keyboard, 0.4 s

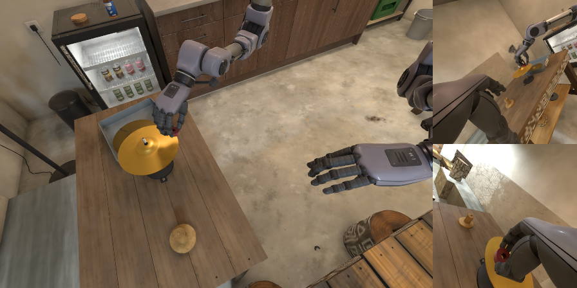R -162 466 402, -20 95 -23, -49 -30 -82, 28, tips 15 25 124, 22 67 125, 5 68 125, -12 61 122, -31 63 109. L 231 405 201, -38 92 4, 92 38 -9, 96, tips 15 12 123, 26 -105 124, 5 -106 125, -16 -106 122, -40 -102 103. Base. Camera 1448, -5 81 59, 100 7 0

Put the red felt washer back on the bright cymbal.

R> a63 r16 s12 i7 e9 l9 x15
